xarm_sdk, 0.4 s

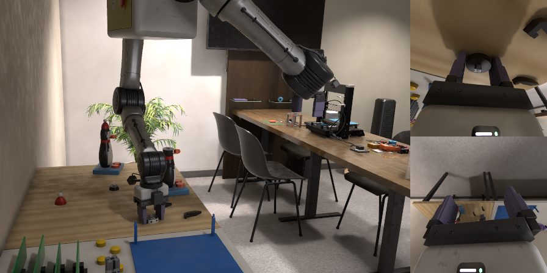R 536 -104 1136, 0 0 -100, 0 -100 0, 94. L -7 -51 814, 0 0 -100, 99 15 0, 49. Base. Camera -377 -1110 1323, 45 87 -22, 89 -45 4
right.set_servo_cartesian([536.1, -103.6, 1135.5, 180.0, 0.0, 0.0])
right.set_gripper_position(850)
left.set_servo_cartesian([-6.9, -50.8, 813.6, -179.8, 0.1, 98.6])
left.set_gripper_position(442)
base.move(0.0, 0.0, 0.0)

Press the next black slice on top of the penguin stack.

left.set_servo_cartesian([-5.5, -48.0, 830.2, -179.8, 0.1, 100.6])
left.set_gripper_position(341)
base.move(0.0, -0.1, 0.0)
